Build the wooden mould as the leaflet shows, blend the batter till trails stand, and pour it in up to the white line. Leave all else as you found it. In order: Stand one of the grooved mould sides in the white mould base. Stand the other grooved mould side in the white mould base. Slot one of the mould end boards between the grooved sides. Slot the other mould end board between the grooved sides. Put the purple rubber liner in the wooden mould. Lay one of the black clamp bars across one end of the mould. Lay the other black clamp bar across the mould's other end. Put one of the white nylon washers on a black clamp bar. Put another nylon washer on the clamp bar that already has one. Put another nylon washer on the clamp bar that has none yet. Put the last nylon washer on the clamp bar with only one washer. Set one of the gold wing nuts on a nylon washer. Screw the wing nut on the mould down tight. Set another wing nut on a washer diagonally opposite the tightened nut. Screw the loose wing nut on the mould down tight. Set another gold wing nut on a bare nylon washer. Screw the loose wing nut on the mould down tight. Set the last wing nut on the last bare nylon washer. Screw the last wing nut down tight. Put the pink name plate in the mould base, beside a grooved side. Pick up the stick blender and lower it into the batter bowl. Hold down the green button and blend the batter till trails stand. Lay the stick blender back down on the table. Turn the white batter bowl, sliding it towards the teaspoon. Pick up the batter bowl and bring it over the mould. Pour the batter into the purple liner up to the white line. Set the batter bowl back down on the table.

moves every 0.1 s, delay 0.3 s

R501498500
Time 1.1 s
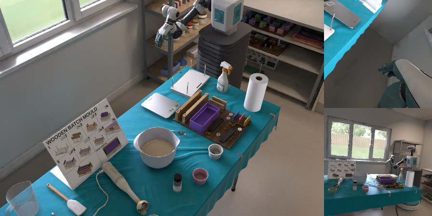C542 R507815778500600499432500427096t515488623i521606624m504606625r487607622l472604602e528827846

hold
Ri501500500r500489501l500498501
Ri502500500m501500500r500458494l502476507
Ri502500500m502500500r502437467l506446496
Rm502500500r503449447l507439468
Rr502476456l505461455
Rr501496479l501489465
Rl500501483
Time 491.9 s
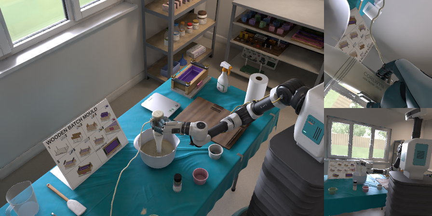C542 R494786543437500577423500437046t515514624i523575625m506577625r490543556l478542551e610793560

hold
hold
hold
hold
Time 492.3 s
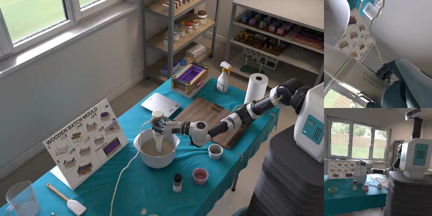C542 R494786543437500577423500437046t515514624i523575625m506577625r490543556l478542551e610793560

hold
hold
hold
hold
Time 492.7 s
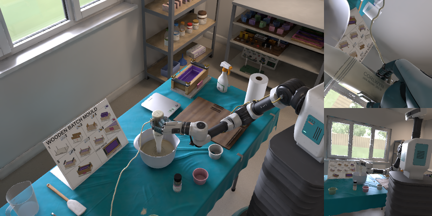C542 R494786543437500577423500437046t515514624i523575625m506577625r490543556l478542551e610793560

hold
hold
hold
hold
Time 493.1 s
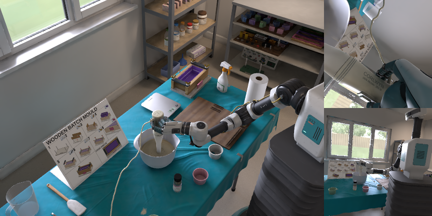C542 R494786543437500577423500437046t515514624i523575625m506577625r490543556l478542551e610793560

hold
hold
hold
hold
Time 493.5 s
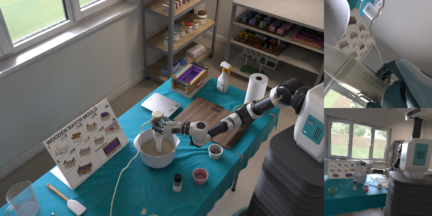C542 R494786543437500577423500437046t515514624i523575625m506577625r490543556l478542551e610793560

hold
hold
hold
hold
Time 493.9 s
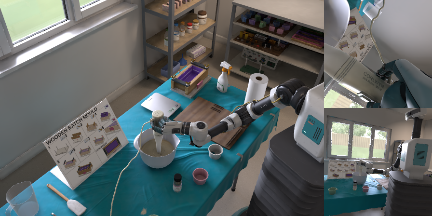C542 R494786543437500577423500437046t515514624i523575625m506577625r490543556l478542551e610793560

hold
hold
hold
hold
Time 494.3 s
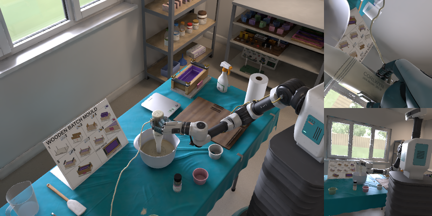C542 R494786543437500577423500437046t515514624i523575625m506577625r490543556l478542551e610793560

hold
hold
hold
hold
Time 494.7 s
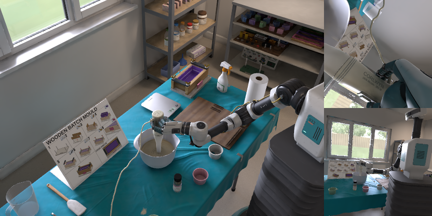C542 R494786543437500577423500437046t515514624i523575625m506577625r490543556l478542551e610793560

hold
hold
hold
hold
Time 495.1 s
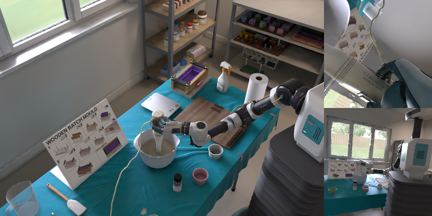C542 R494786543437500577423500437046t515514624i523575625m506577625r490543556l478542551e610793560

hold
hold
hold
hold
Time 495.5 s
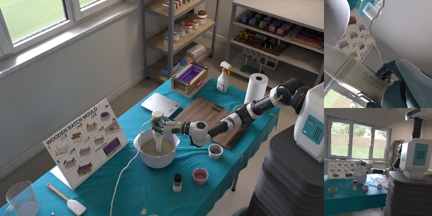C542 R494786543437500577423500437046t515514624i523575625m506577625r490543556l478542551e610793560

hold
hold
hold
hold
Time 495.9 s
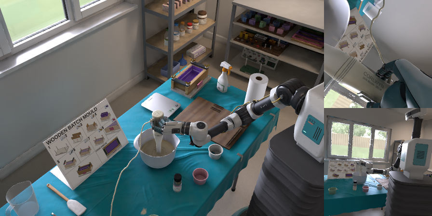C542 R494786543437500577423500437046t515514624i523575625m506577625r490543556l478542551e610793560

hold
hold
hold
Rt501524495i499489498m500488496
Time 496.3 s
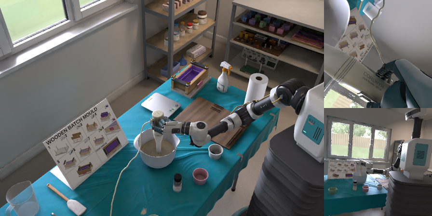C542 R494786543437500577423500437046t515514624i523575625m506577625r490543556l478542551e610793560

hold
hold
hold
hold
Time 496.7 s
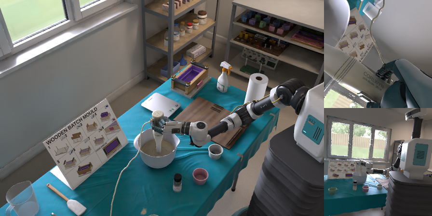C542 R494786543437500577423500437046t515514624i523575625m506577625r490543556l478542551e610793560

hold
hold
hold
hold
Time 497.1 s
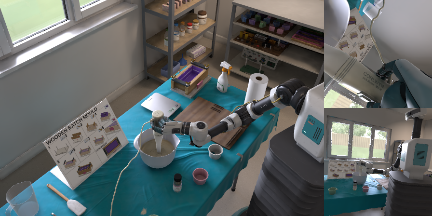C542 R494786543437500577423499437046t515514624i523575625m506577625r490543556l478542551e610793560

hold
hold
hold
hold
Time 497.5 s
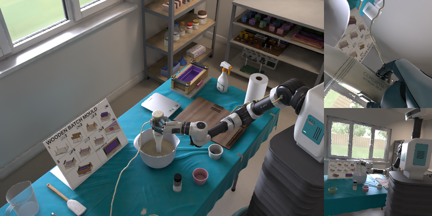C542 R494786543437500577423499437046t515514624i523575625m506577625r490543556l478542551e610793560

hold
hold
hold
hold
